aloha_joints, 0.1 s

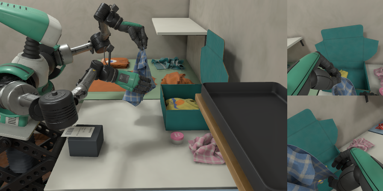R joints 111 47 -89 130 30 -77 156, 565 -23 1014, 58 67 -46, 75 -66 0, 25, tips 16 29 123, 21 68 124, 4 71 125, -12 73 121, -28 75 109. L joints 114 28 -57 106 51 -105 94, 563 36 1152, 38 -33 -87, -87 -45 -21, 0, tips 15 -41 125, 21 -52 126, 7 -50 126, -12 -47 122, -28 -49 110. Torso joints 147. Base. Camera 518 -1116 1418, 4 92 -40, 100 -4 0
[1.982, 0.483, -1.002, 1.845, 0.896, -1.838, 1.649, 0.00, 0.015, -0.041, 0.125, 0.021, -0.052, 0.126, 0.007, -0.050, 0.126, -0.012, -0.047, 0.122, -0.028, -0.049, 0.110, 1.938, 0.816, -1.547, 2.276, 0.520, -1.340, 2.718, 0.26, 0.016, 0.029, 0.123, 0.021, 0.068, 0.124, 0.004, 0.071, 0.125, -0.012, 0.073, 0.121, -0.028, 0.075, 0.109, 0.147, 0.000, 0.000, 0.000]

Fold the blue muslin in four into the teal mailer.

[1.985, 0.482, -1.000, 1.844, 0.897, -1.840, 1.649, 0.00, 0.021, -0.082, 0.102, 0.019, -0.027, 0.115, 0.005, -0.038, 0.119, -0.012, -0.047, 0.122, -0.028, -0.049, 0.110, 1.946, 0.776, -1.580, 2.248, 0.487, -1.346, 2.753, 0.36, 0.015, 0.022, 0.124, 0.021, 0.072, 0.126, 0.004, 0.072, 0.125, -0.012, 0.073, 0.121, -0.028, 0.075, 0.109, 0.146, 0.000, 0.000, 0.000]
